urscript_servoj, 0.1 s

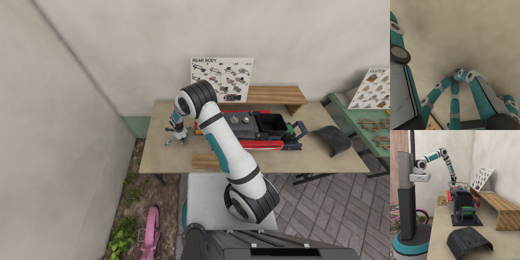R joints -35 55 98 -6 30 107, 496 286 18, 0 -7 -100, 40 -92 6, 157, tips 0 -127 121, 10 -3 146, 69 95 129, -10 13 147, -15 -5 147. Torso joints 713. Base. Head 0 57. Camera 12 189 906, 54 0 -84, 0 -100 0
servoj([-0.6043, 0.9550, 1.7144, -0.1061, 0.5149, 1.8619])
rq_move(1)
set_thumb([0.000, -0.127, 0.121])
set_index([0.010, -0.003, 0.146])
set_middle([0.069, 0.095, 0.129])
set_ring([-0.010, 0.013, 0.147])
set_little([-0.015, -0.005, 0.147])
set_torso([0.713])
set_base([0.000, 0.000, 0.0000])
set_head([0.0013, 0.9957])

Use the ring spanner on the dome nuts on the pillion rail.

servoj([-0.6112, 0.9550, 1.7146, -0.1057, 0.5154, 1.8684])
set_index([0.012, -0.004, 0.148])
